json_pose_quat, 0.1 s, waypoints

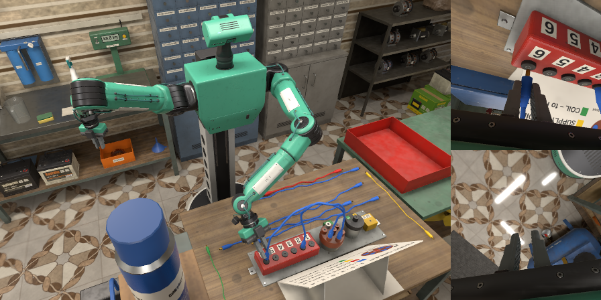R -38 -618 239, 1 0 -100, 50 87 1, 17. L 699 -107 106, 68 18 -71, -25 97 0, 15. Base. Camera 1209 -430 1128, -72 26 -65, 36 93 -3
{"right": {"position": [-0.038, -0.618, 0.239], "rotation": [0.002, 0.259, 0.966, 0.002], "gripper": 0.017}, "left": {"position": [0.699, -0.107, 0.106], "rotation": [0.377, -0.115, 0.918, 0.049], "gripper": 0.015}, "base": [0.000, 0.000, 0.000]}

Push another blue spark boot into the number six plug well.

{"right": {"gripper": 0.018}, "left": {"position": [0.699, -0.107, 0.095], "gripper": 0.000}, "base": [0.000, -0.001, 0.000]}
